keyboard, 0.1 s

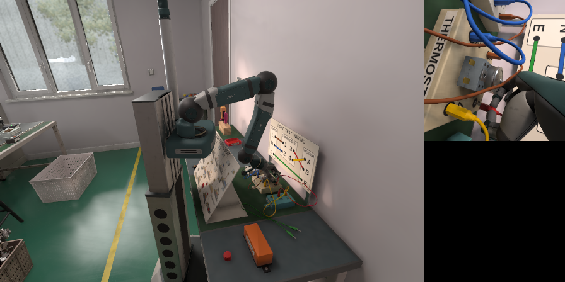R 328 629 880, 59 65 -48, 59 5 80, 1, tips 19 33 106, 21 54 109, 6 45 62. Base. Camera 1491, -2 40 92, 100 4 0

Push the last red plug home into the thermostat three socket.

> a1 w1 x1 thumb 0 1 -1
